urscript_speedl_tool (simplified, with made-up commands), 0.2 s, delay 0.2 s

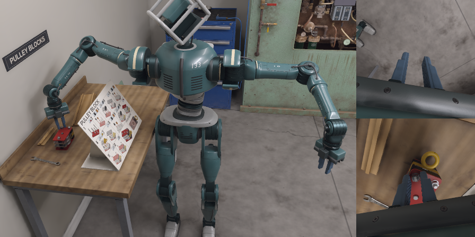R -654 955 1387, 0 100 0, 85 0 52, 19. L 577 941 996, 0 100 0, 46 0 -89, 26. Base. Camera 1042, -2 56 83, 100 4 0

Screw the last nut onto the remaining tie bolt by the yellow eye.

right: speedl(in_tool([0.000, 0.000, 0.000, 0.00, 0.00, 0.48]), a=5)
right: rq_move(234)
left: speedl(in_tool([0.000, 0.000, 0.000, 0.00, 0.00, 0.00]), a=5)
left: rq_move(194)
set_base([0.000, 0.000, 0.00])
